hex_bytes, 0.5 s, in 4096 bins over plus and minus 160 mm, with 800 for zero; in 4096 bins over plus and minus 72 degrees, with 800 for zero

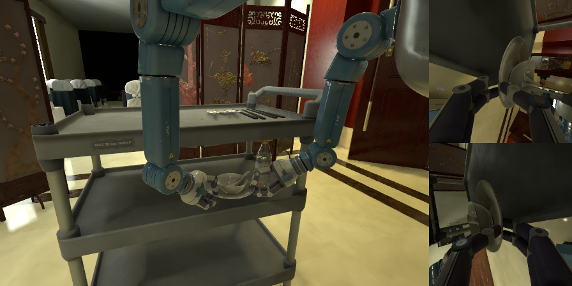R 133 348 641, -81 56 16, 56 83 -4, 0, tips 0 -6 142, 12 8 145, -12 7 144. L 1 347 589, 50 59 64, 42 -81 41, 0, tips 0 7 143, 12 -8 144, -12 -6 144. Camera 1040, 0 29 96, 100 -1 0

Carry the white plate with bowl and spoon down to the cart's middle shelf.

9BE875B4179B81781DFFF800800800800800800800800800B186579BE82B7D8820FFF800800800800800800800800800
